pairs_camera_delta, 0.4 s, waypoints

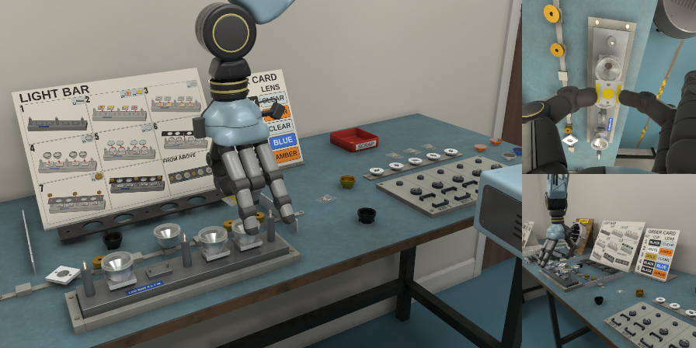R -41 42 872, 5 93 36, 51 29 -81, 28, tips 0 -28 158, 30 111 168, 0 23 160, -30 100 173. Base. Camera 1308, -4 -92 -39

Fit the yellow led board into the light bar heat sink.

position x=-113 y=+36 z=-49 rotation rx=+0.2 ry=+2.6 rz=+1.3 grip=-15 thumb thumb_x=+0 thumb_y=+3 thumb_z=-2 index index_x=+0 index_y=+0 index_z=+0 middle middle_x=+0 middle_y=-5 middle_z=-2 ring ring_x=+0 ring_y=+0 ring_z=+0 | base forward=+0 left=+0 turn_left=+0.0
